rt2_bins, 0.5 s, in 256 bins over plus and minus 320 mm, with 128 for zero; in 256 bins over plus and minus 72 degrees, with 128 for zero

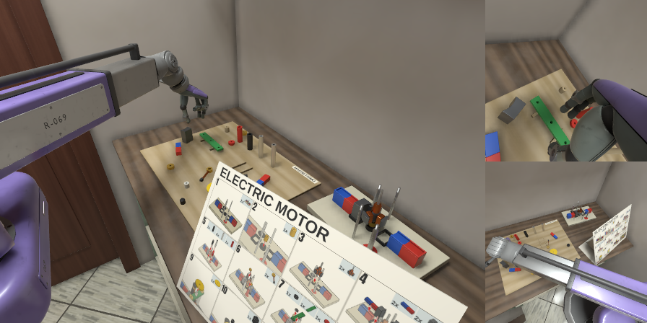R 603 481 138, -6 -9 -99, 93 35 -9, 47, tips 15 17 122, 24 78 123, 6 79 123, -8 31 78, -18 32 70. Base. Camera 282 -422 584, 41 72 -57, 86 -51 -3

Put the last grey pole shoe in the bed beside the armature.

0 123 151 114 129 129 130 126 128 128 128 128 128 128 128 128 128 128 128 128 128 128 128 128 128 128
